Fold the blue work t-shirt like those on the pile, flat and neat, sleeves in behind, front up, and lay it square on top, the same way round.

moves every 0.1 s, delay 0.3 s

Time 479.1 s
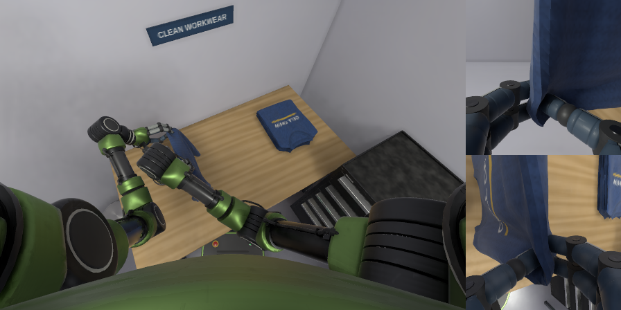C563 R460665316533583544574448542002t500491642i512509644m488510645e524647262 L435665360582533546471594483000t500505640i512490645m488489646e437652265 E500562

R511500503509492494500 L503499499501495498500
R512500503509491493500 L504499499501494499500
R513500503510491493500 L504499499501494499500
R514500504509491492500 L506499499501494499500
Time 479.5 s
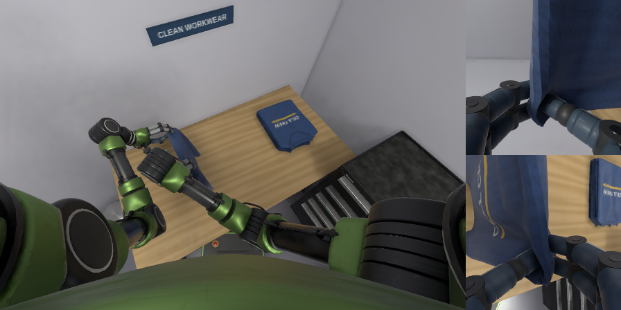C563 R462665318534578552570441542002t500491642i512509644m488510645e525647260 L436666360581532549473595483000t500505640i512490645m488489646e437653264 E500562

R515500505509491492500 L506499499501494499500
R516500505508491491500 L507499498501493499500
R518500505508492491500 L508499498500492500500
R520500505507492491500 L510499497500491501500i500522489
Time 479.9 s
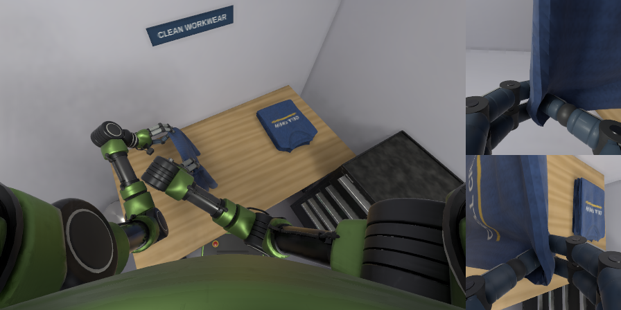C563 R466665320534569564560432542001t500491642i512509644m488510645e529649258 L437666361578530555475595482000t500505640i512490645m488489646e439654261 E500562

R522500506507493491500 L511499496499491501500
R524500506506493491500 L513499495499491501500
R526500506506493491500 L514499495499491501500i500522488m500524488
R526500506506493492500 L515499495499491502500
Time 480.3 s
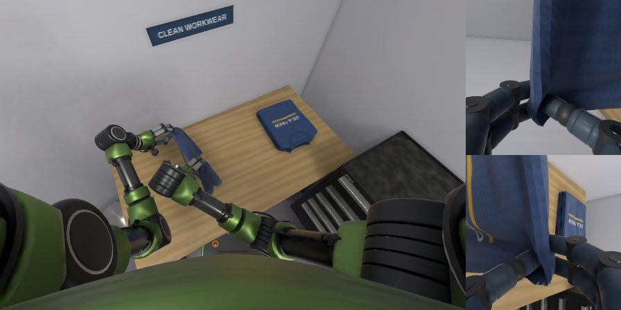C563 R472666322534559573548422541001t500491642i512509644m488510645e533651255 L439666361572531562477595480000t500505640i512490645m488489646e442655257 E500562

R527500506506493492500 L515499495499491502500
R528500506505494493500 L517499494498490501500
R529500506504495493500 L518499493498490501500
R529500506504496493500 L519498492498490501500t500479487i500523488
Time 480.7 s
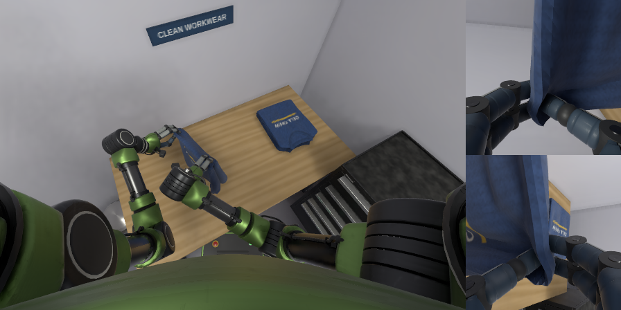C563 R480666325533550580536415538001t500491641i512509644m488510645e539653253 L443666360565533569477594476000t500505640i512490645m488489646e446656251 E500562

R529500505504497493500 L520498492499491502500
R530500505504498493500 L521498491499491502500
R531499505503498494500 L522499491498491501500i500522488
R532500505503497495500 L523499490498490501500
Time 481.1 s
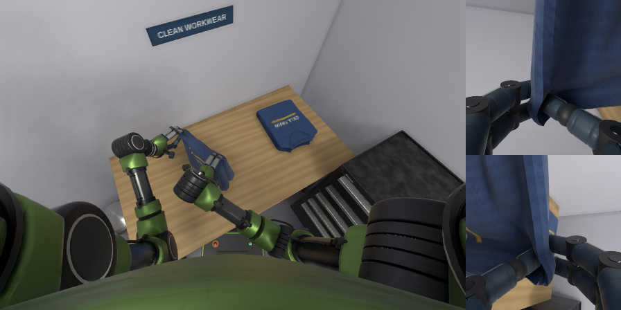C563 R489666328532544584527411536001t500492641i512509644m488510645e547655250 L449666358556536575479593471000t500505640i512490645m488489646e449656245 E500562

R532499505503496496500 L524499490498490501500
R532500505503496496500 L525499490498490501500
R533499505502496496500 L525499490498491501500
R533500504502496496500 L526499490499491501500
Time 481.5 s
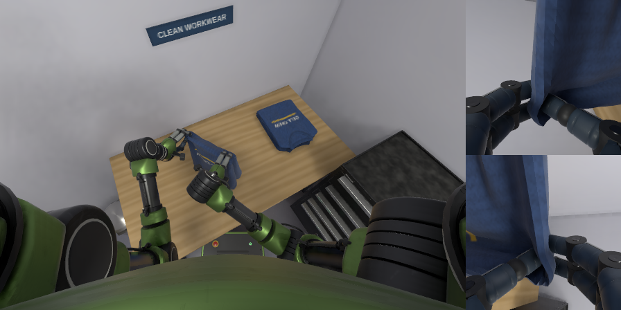C563 R499666330532538587520408533001t500492641i512509644m488510645e554656246 L456666355546538580481592467000t500505640i512490645m488490646e451656238 E500562

R533500504502495497500 L526499489499491501500
R533500504502495498500 L527499489499491500500
R533499504502494498500 L527499489499491500500
R533499504502494498500 L528499489499491500500
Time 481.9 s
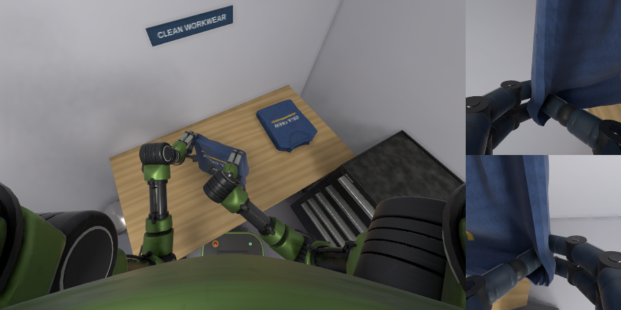C563 R509666333529535589515406532001t500492641i512509644m488510645e562656242 L463666353537541583483591463000t500505640i512491645m488490646e450656232 E500562

R533499505502493498500 L528499489498491500500
R533499505501493499500 L529499488498491500500
R532500504501493499500 L529499488499491500500
R532500503501493499500 L529499488499491500500
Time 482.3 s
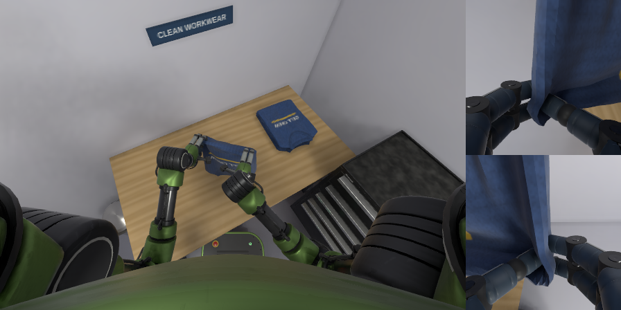C563 R521666335523532592510405531001t500492641i512509644m488510645e570655234 L473666350526542587488591460000t500505640i512491645m488490646e448655228 E500562

R532500503501493499500 L528499489499491500500
R531499503501493499500 L528500489499492500500
R530499504501493499500 L529499489500492500500
R530499503500493499500 L529499489500492500500
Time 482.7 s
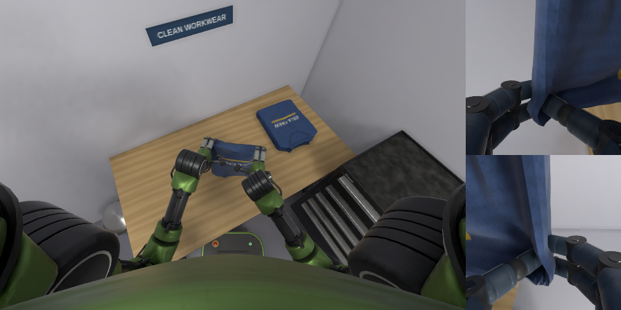C563 R532666337516532594506405531001t500492641i512509644m488510645e574653225 L483666346516544588492590457000t500505640i512491645m488490646e445655229 E500562

R530499503500493500500 L528499489500492500500
R529499503500493500500 L527500490500492500500
R528499503501493500500 L527500490500493500500
R527499503501493499500 L527499490500493500500
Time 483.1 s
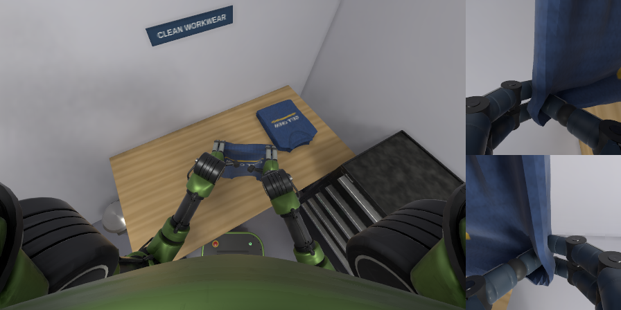C562 R542666339508531595502405531001t500492641i512509644m488510645e573651216 L492666343507544589496590456000t500505640i512491645m488490646e444656233 E500562

R526499503500493499500 L526499490500493500500
R525499503500493499500 L526499490500493499500
R525499503500493500500 L525500491500493499500
R524500502500494500500 L524500491500494500500
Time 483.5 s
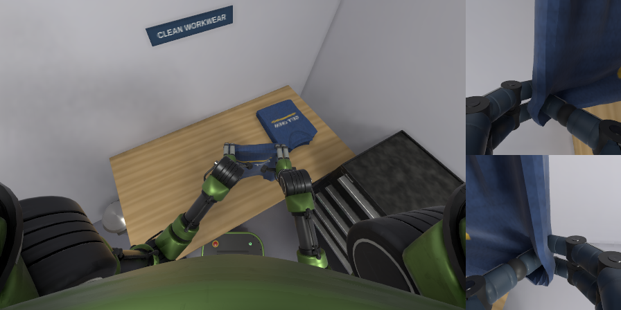C562 R552666340499531595500405531001t500492641i512509644m488510645e566650210 L502666340499544590500590456000t500505640i512491645m488490646e446656238 E500562

R523499502500494500500 L523499491500494500500
R521499502500494500500 L523499491500494500500
R521499502500494500500 L522499492500494500500
R520500502499495500500 L521500492500495500500
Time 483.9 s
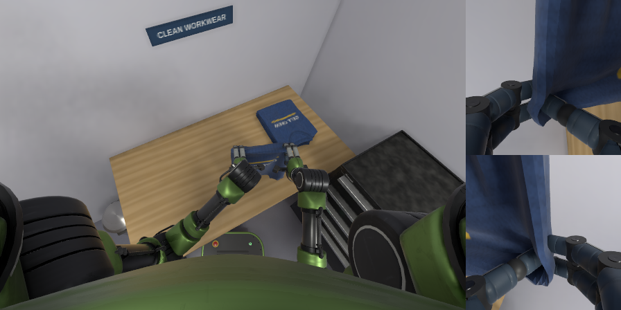C562 R560666342492531595497405531001t500492641i512509644m488510645e558650210 L510666337492544589504590456000t500505640i512491645m488490646e451656243 E500562

R519499502499495500500 L520500493500495500500
R517499502500495499500 L519499493500495500500
R516499502500495499500 L518499493500495500500
R515499502500495500500 L516499493501496499500
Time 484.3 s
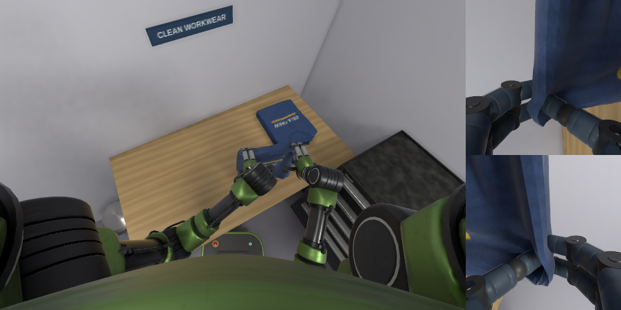C563 R567666343485532594495405531000t500492641i512509644m488509645e552652215 L518666335485544589507590457000t500505640i512491645m488490646e457656247 E500562

R514499501500496500500 L515499493501496499500i500522488
R513499500500496500500 L514500494501496500500
R512499500500496500500 L513499494500496500500
R511499500 L512499495500497500500
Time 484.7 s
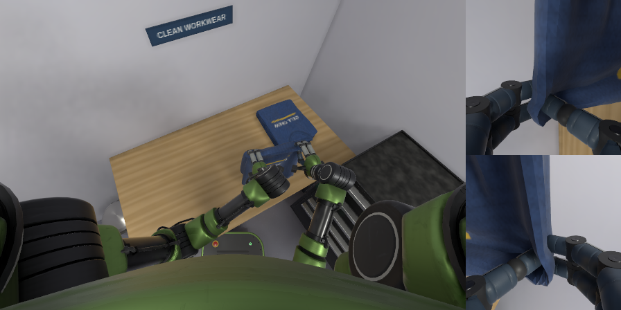C563 R572666344480532593493405531000t500492641i512509644m488509645e550653220 L523666333481544588509590457000t500505640i512491645m488490646e463655250 E500562

R510499500500497500500 L510499495500497500500
hold
L503499497
hold
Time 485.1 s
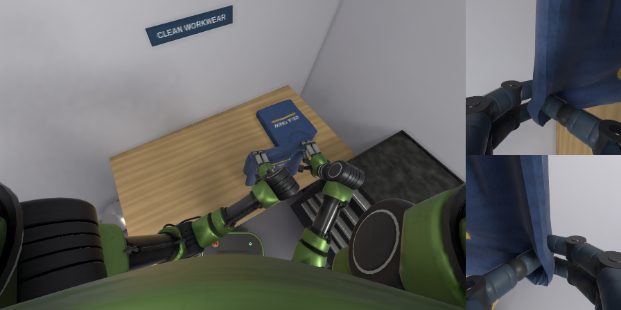C563 R577666344475532592492405531000t500492641i512509644m488509645e550654225 L528666331476543587511590458000t500505640i512491645m488490646e467654251 E500562

R499498499
hold
hold
hold
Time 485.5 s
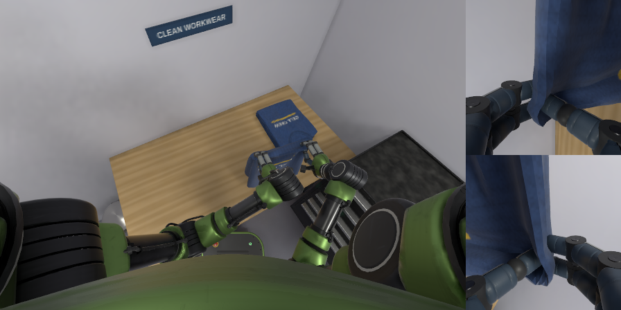C563 R578666344474532591492405531000t500492641i512509644m488509645e550654226 L530666331475543587512590458000t500505640i512491645m488490646e469654252 E500562

R498499499 L498500499
L497500499
R497499498
hold
hold
